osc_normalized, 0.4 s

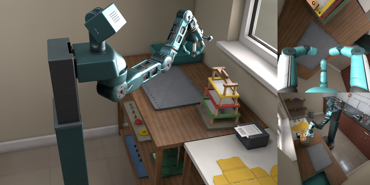R 583 315 322, 1 -1 -100, -98 -19 0, 33, tips 0 -26 136, 21 12 136, -21 12 136. Base. Camera -109 -1156 1056, 22 83 -52, 97 -25 0

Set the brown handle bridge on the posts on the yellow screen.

[-0.029, 0.046, 0.003, 0.005, 0.001, 0.017, 0.55, 0.000, 0.000, 0.000, 0.000, 0.000, 0.000, 0.000, 0.000, 0.000, 0.000, 0.000, 0.000]
